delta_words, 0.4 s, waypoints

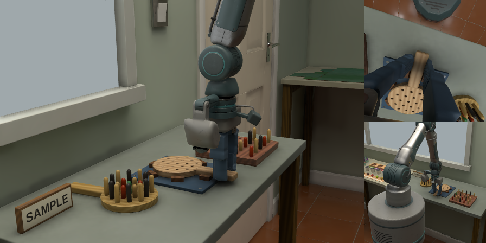R 80 355 923, 1 100 0, -50 0 -87, 27. Base. Camera 1200, 0 25 97, 100 2 0

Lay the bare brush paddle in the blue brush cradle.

R down 2 tipaway 0 close 27 B500500500
